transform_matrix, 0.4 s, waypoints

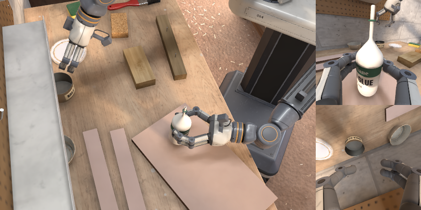R 700 -581 1069, 44 -29 -85, 82 51 25, 50, tips 0 -34 131, 12 33 132, -12 33 132. L 681 -226 984, 32 -94 -9, -95 -32 -2, 42, tips 0 32 145, 12 -27 146, -12 -28 146. Camera 1107 -106 1780, -49 -22 -85, -47 88 5
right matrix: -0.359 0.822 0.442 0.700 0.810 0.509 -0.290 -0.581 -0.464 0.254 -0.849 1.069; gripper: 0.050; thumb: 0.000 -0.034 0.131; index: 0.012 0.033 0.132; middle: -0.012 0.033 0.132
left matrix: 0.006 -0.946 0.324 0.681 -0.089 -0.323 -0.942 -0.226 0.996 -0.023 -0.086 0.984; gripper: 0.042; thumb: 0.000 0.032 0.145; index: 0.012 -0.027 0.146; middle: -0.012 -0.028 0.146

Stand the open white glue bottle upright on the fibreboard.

right matrix: -0.359 0.822 0.442 0.700 0.810 0.509 -0.290 -0.581 -0.463 0.255 -0.849 1.069; thumb: 0.000 -0.035 0.131; index: 0.012 0.033 0.133
left matrix: 0.006 -0.946 0.324 0.681 -0.089 -0.323 -0.942 -0.226 0.996 -0.023 -0.087 0.979; gripper: 0.026; thumb: 0.000 0.000 0.133; index: 0.012 0.000 0.136; middle: -0.012 -0.003 0.137
